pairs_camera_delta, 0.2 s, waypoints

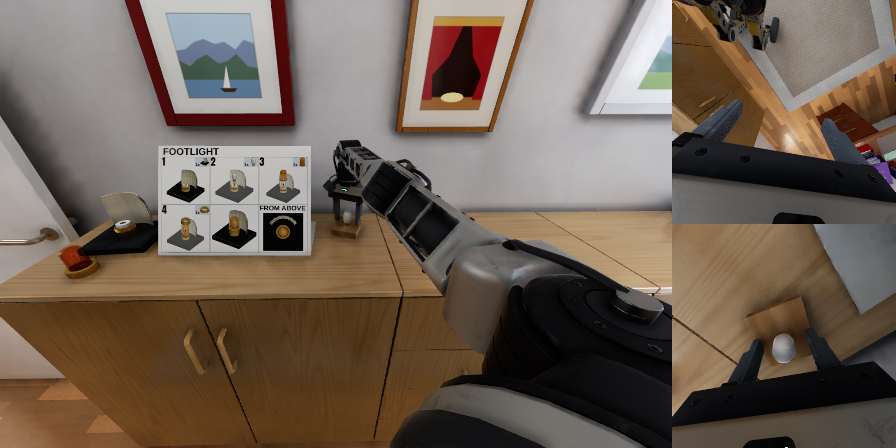R 36 -17 744, 0 86 50, -89 -23 39, 60. L -367 94 -178, 0 87 50, -70 36 -62, 110. Base. Head -46 30. Camera 401, 0 -87 -50

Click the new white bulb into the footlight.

R: position x=+0 y=+0 z=+0 rotation rx=+0.0 ry=-0.4 rz=-0.3 grip=-38 | L: position x=+0 y=+0 z=+0 | base forward=+0 left=+0 turn_left=+0.0
